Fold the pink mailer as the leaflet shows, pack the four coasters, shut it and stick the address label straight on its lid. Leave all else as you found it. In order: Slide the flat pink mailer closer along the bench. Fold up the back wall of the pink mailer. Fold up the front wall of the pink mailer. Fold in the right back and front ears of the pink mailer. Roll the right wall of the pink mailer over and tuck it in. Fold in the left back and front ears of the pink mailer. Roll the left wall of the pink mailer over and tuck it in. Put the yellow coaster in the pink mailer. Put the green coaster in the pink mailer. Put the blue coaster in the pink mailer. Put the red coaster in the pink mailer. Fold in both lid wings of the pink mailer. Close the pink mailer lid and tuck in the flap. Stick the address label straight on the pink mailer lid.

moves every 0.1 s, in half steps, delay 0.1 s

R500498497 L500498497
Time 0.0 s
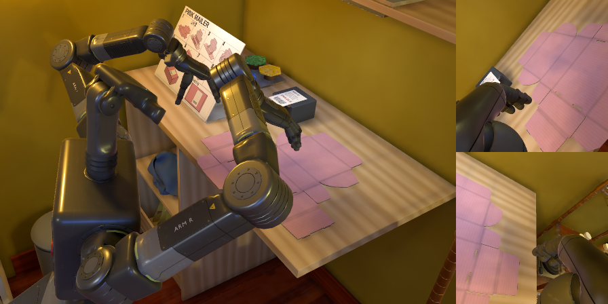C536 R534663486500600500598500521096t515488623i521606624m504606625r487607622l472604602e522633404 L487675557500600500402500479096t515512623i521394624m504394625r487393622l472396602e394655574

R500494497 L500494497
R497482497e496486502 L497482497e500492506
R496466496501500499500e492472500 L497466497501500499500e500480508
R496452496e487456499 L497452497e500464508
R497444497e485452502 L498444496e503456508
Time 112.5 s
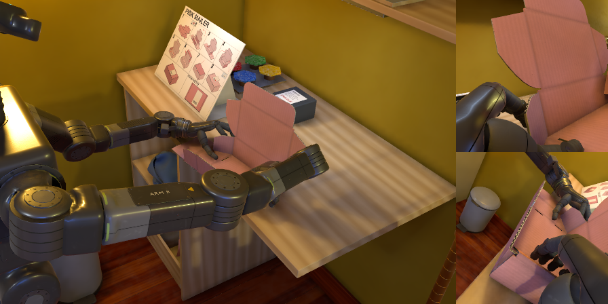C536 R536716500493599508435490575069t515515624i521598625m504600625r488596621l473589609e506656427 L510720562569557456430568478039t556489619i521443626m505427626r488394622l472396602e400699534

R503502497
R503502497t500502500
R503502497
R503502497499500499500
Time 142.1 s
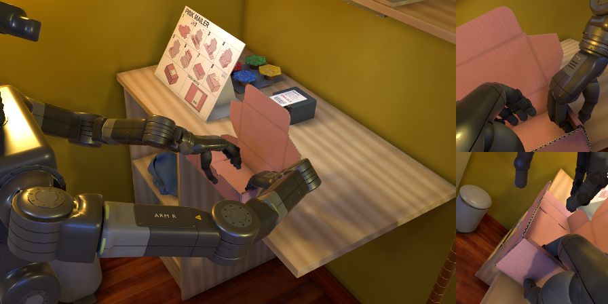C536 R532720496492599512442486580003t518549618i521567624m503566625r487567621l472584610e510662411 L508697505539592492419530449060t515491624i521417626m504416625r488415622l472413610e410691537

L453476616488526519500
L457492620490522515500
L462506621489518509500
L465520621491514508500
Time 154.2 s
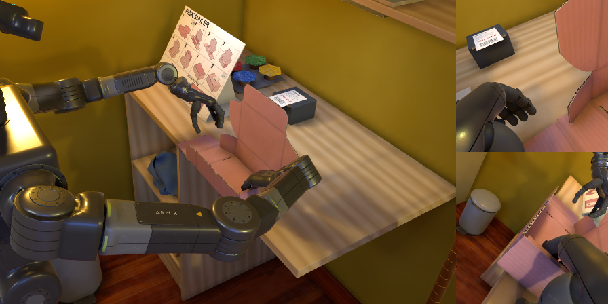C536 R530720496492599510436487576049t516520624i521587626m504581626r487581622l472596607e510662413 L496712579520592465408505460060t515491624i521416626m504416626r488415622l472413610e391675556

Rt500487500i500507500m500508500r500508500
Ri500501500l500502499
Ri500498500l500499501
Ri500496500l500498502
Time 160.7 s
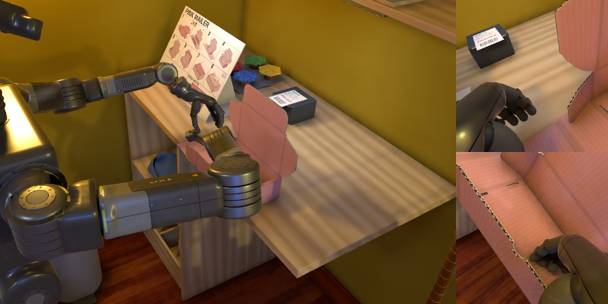C536 R510718505487598486557519580081t515499624i521595626m504595626r487595622l472596607e512640417 L496712579520592465408505460060t515491624i521416626m504416626r488415622l472413610e392674556

R497506495
R497512495m501496500
R497518495
R497522492
R495524490
R495528490
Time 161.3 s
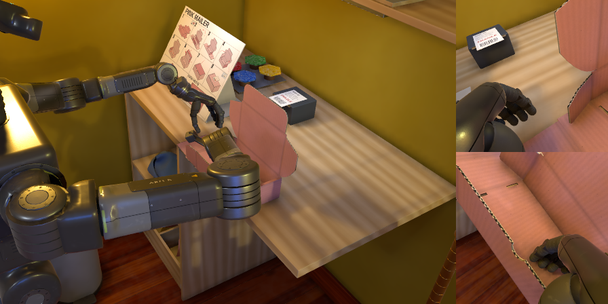C536 R510719506487598488557517580079t515499624i521594626m504593625r487595622l472596607e512641417 L495712579520592465408505460060t515491624i521416626m504416626r488415622l472413610e392674556

R495528490
Rm501500502
Ri499502500
Rm501502502
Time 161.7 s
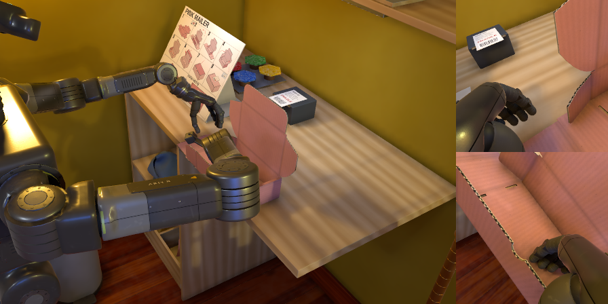C536 R510719506488599489557515580078t515499624i521593626m504592624r487595622l472596607e512641417 L495712579520592465408505460060t515491624i521416626m504416626r488415622l472413610e392674556

hold
Rm501503502 L504500496
R494530489i499503499 L526506480500502500500
R494532489m501504502 L550516462500506500500
Ri500504499 L569522449500508500500
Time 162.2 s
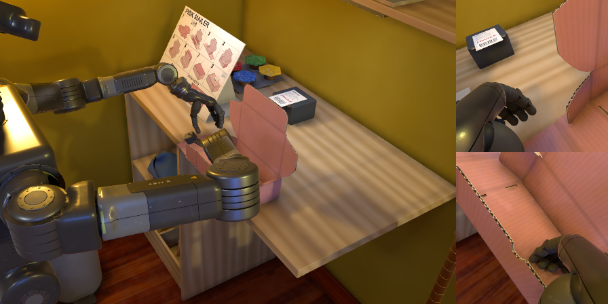C536 R510719506489599489557515581078t515499624i521593626m504592625r487595622l472596607e512641417 L496712578520592465408505461060t515491624i521416626m504416626r488415622l472413610e393675555

R495532488m502505502 L564522450500508500500
R495534488m502506503 L524512458
Ri500505500m502507503 L475502467
Ri499505500 L444498466504500498500
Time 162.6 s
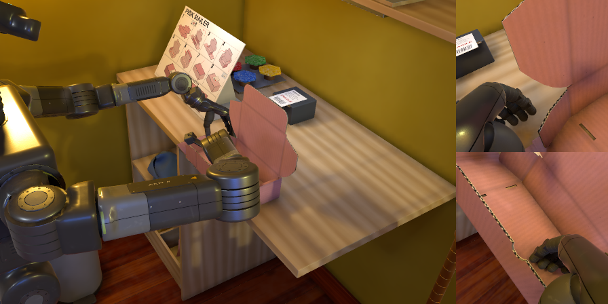C536 R510719506489599490557515581078t515499624i521593625m504591624r487595622l472596607e512642417 L507716569518592464406505465060t515491624i521416626m504416626r488415622l472413610e402676551

Rm501509503 L445496459507500495500
Ri499505499m501509502 L463496445511500488500
Rm501509502 L484494437512498481500
Rm501510502 L505494432517496475500
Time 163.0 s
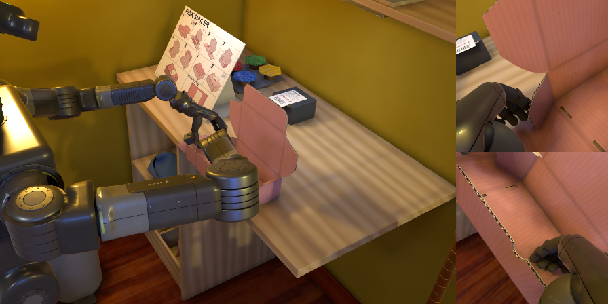C536 R510719506490599490558514581079t515499624i521594626m504592625r487595622l472596607e512642417 L497715561522592469407510465061t515491624i521415626m504416626r488415622l472413610e388680554

L523494432522494472500
Rm501511502 L539496438528490471500
Ri501500500m501512502 L549500448531488474500
L559506461530486478500
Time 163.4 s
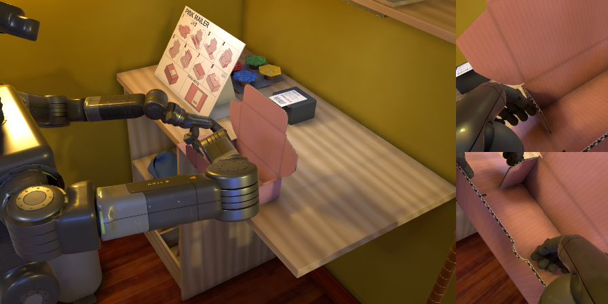C536 R510719506490599490558514581080t515499624i520598625m504592625r487595622l472596607e512642417 L500714550538591483412530464060t515491624i521417626m504416626r488415622l472413610e382687551

Ri501499500m501513502 L558506474526484483500
Ri500498500 L529488491515492492500
Ri500498500m501514502 L495466503506502502500
Ri500498500 L470450516499508510500
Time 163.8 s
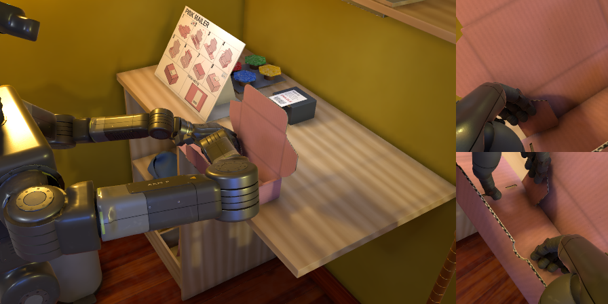C536 R510719506490599490558514581080t515499624i521597625m504592625r487595622l472596607e512642417 L509714544550587501420546463059t515491624i521416626m504417626r488415622l472413610e388697541

Rm501514502 L465452515498510511500e477450549
Rm501515502 L478466510498506509500
hold
hold
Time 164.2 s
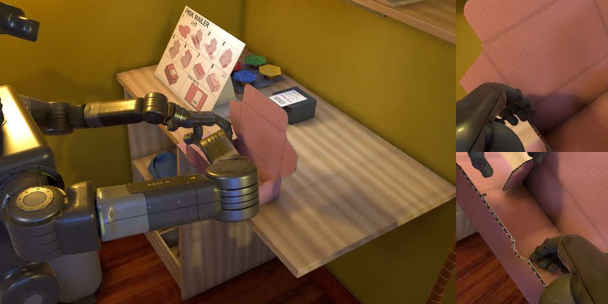C536 R510719506490599490558514580079t515499624i521595625m504592625r487595622l472596607e512642417 L503705547545589498415542467060t515491624i521416626m504416626r488415622l472413610e384689549

hold
hold
hold
hold
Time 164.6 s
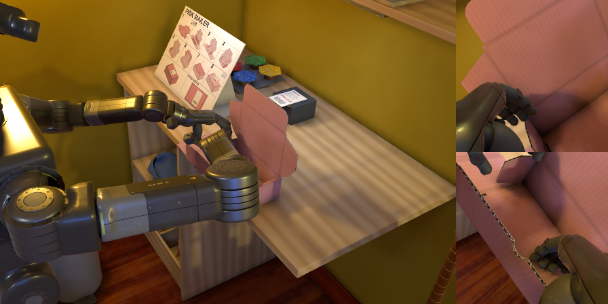C536 R510719506490599490558514580079t515499624i521595625m504592625r487595622l472596607e512642417 L503705546544590498415541467060t515491624i521416626m504416626r488415622l472413610e384689549

L506504505
hold
Rm501516502 L507504504
hold
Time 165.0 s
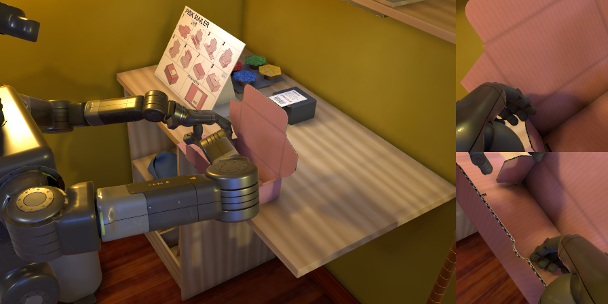C536 R510719506490599490558514580079t515499624i521595625m504592625r487595622l472596607e512642417 L503705547544590498415541467060t515491624i521416626m504416626r488415622l472413610e385689549

hold
R495534490
L500500503t500497501i500502500m500503500r500502500l500501500
L493492499t500491501i500507500m500508500r500508500l500507500
L483482498500498503500t500488500i500512500m500513499r500512500l500511500
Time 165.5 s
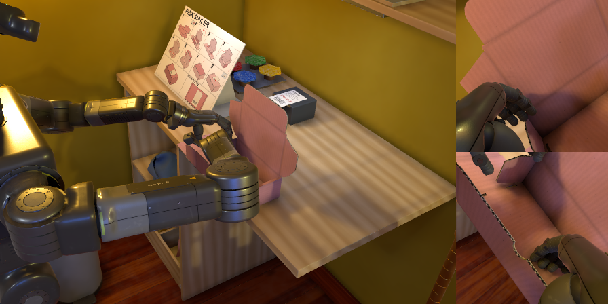C536 R510719506490599490558514580080t515499624i521595625m504593625r487595622l472596607e512642417 L503705547544590498415541467057t515489624i521417626m504417626r488416622l472415610e385689549

L476474494500496506500t500489500i500512500m500513500r500512500l500510499
L474470493502496507500t500490500i500513500m500513500r500513500l500510499
Rm501516501 L473472494502496507500t500490500i500512500m500511500r500512500l500511500
L470476495502496507500t500490500i500506500m500506500r500506500l500505500
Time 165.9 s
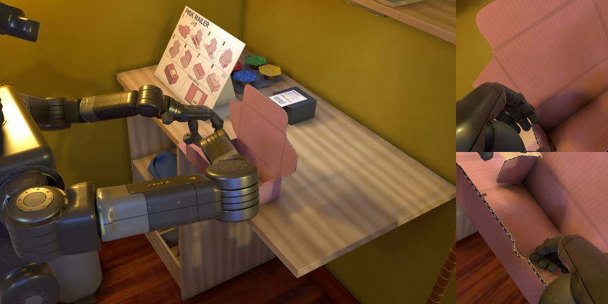C536 R510719506490599490558514580080t515499624i521595625m504593625r487595622l472596607e512642417 L498700546542591500415539465027t515475625i521433626m504434626r488433622l472429609e382687551

Rm501517501 L466482496500496506500t500495500i500504500m500503500r500504499l500505500
L460484497499496504500t500500499l500503500
L454490497t500499500
L453494498499496501500
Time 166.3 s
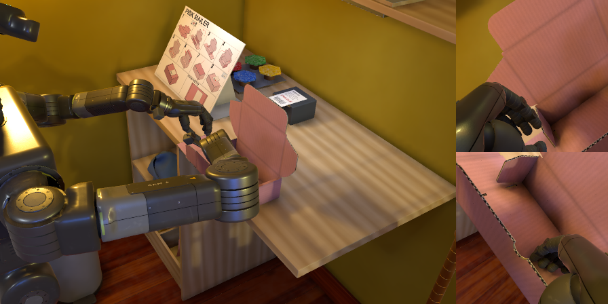C536 R510719506490599490558514580080t515499624i521595625m504593625r487595622l472596607e512642417 L490697545539592501415537463016t515469624i521439626m504439626r488438621l472436609e378685552

L453498498t500498500
L455498500
L452502500500498500500
Rm502517501 L451508504
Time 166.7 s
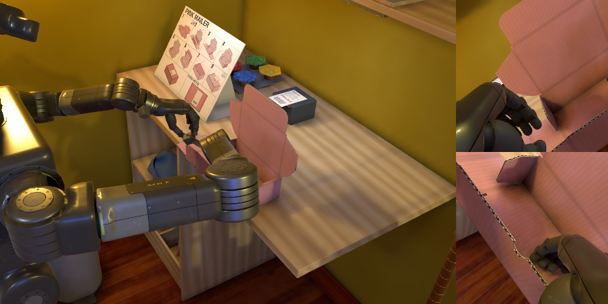C536 R510719506490599490558514580080t515499624i521595625m504593625r487595622l472596607e512642417 L479696544539592502415537461014t515467624i521439626m504439626r488439621l472436609e367683554

L454536510
L463570515500500503500
Rm502516501 L482598514e459514483
L505606510e486530477
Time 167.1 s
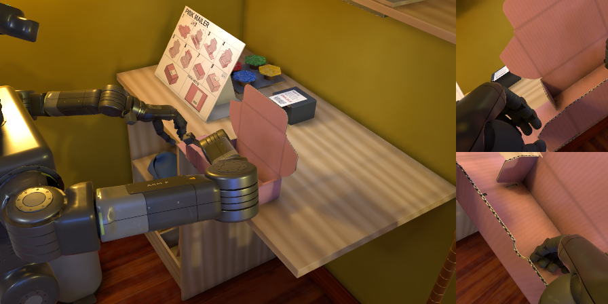C536 R510719506490599490558514580080t515499624i521595625m504594625r487595622l472596607e512642417 L472704546539592502416537461014t515467624i521439626m504439626r488439621l472436609e358683553

L532576515499498507500e525528487
L552538522497498513500
L568500526495496520500
L570490517494496524500
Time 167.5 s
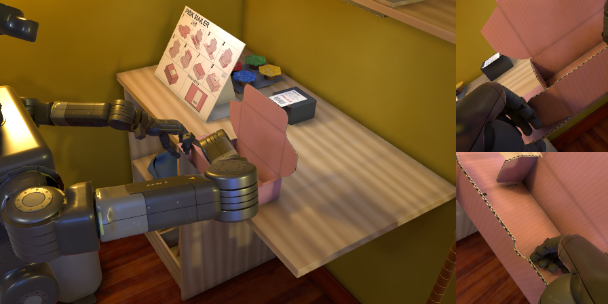C536 R510719506490599490558514580080t515499624i521595625m504594625r487595622l472596607e512642417 L477716549534594501414532460013t515467624i521439626m504439626r488439621l472436609e360687551

L562482494492494527500m500500499
L548476476489490530500i500499500
L535476461489490525500
L524480458490492518500
